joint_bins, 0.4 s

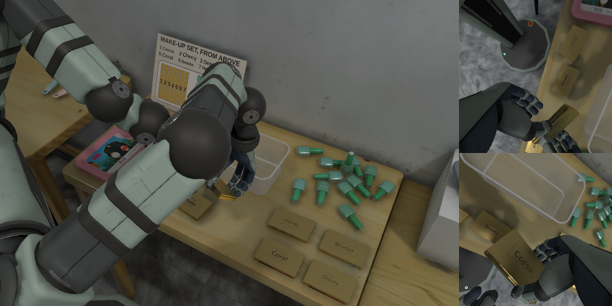R joints 124 7 54 81 69 -44 -26, 452 -72 141, -69 -8 -72, 71 7 -70, 55, tips 13 3 104, 17 70 105, 3 71 105, -11 70 103. L joints 155 -12 57 110 32 -35 -140, 396 -47 182, 76 7 -65, 64 7 76, 22, tips 13 -22 105, 18 -57 105, 3 -56 105, -10 -57 102. Torso joints 617. Base. Camera 180 -550 795, 37 60 -71, 85 -53 -1

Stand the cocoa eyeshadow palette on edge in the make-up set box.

128 128 127 127 128 128 127 126 128 128 128 128 128 128 128 128 128 128 128 128 122 128 120 124 124 130 119 70 128 128 128 128 128 128 128 128 128 128 128 128 128 128 128 128
